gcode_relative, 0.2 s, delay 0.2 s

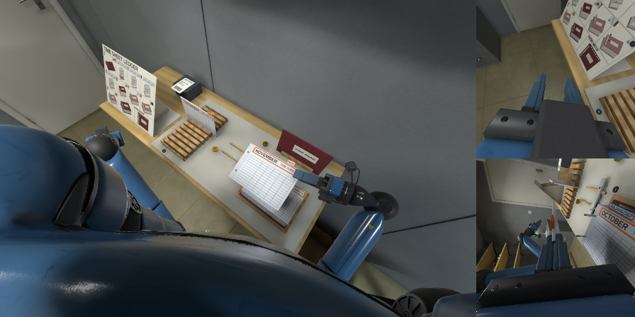R 382 -94 221, 24 95 -20, 27 -26 -93, 4. L 349 601 204, 47 67 -58, 70 -68 -21, 36. Base. Head 17 60. Camera 94 19 742, 48 14 -86, 29 -96 0

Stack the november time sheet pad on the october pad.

T1 G91 G1 X0.2 Y-16.3 Z-21.4 A1.5 B5.1 C-0.5 S0.1
